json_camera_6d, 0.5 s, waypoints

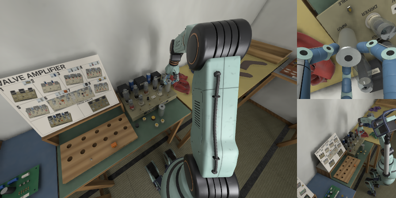R 155 -129 741, -2 63 78, -89 -37 28, 35, tips 0 -22 145, 23 14 145, -23 14 145. Base. Camera 629, 0 -64 -77
{"arm": {"position": [0.155, -0.129, 0.741], "rotation": [-0.465, 0.685, -0.561, -0.885, -0.372, 0.279], "gripper": 0.035, "thumb": [0.000, -0.022, 0.145], "index": [0.023, 0.014, 0.145], "middle": [-0.023, 0.014, 0.145]}, "base": [0.000, 0.000, 0.000]}

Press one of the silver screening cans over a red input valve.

{"arm": {"position": [0.156, -0.128, 0.744], "rotation": [-0.465, 0.681, -0.566, -0.885, -0.370, 0.283], "gripper": 0.020, "thumb": [0.000, 0.012, 0.123], "index": [-0.018, -0.011, 0.112], "middle": [0.020, -0.010, 0.110]}, "base": [0.000, 0.000, 0.000]}
